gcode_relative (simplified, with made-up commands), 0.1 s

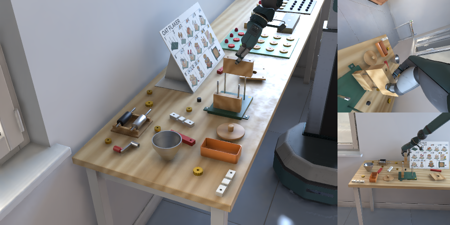R 657 -395 225, -2 -44 -90, 100 -4 0, 8, tips 15 31 124, 15 62 125, 7 45 63. Base. Camera 1947 -114 849, -77 -34 -54, -38 92 -5

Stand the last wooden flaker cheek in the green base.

G91 G1 X0.0 Y0.0 Z0.0 A0.0 B0.0 C0.0 S0.0
M100 (base) -23.6 -0.1 0.7
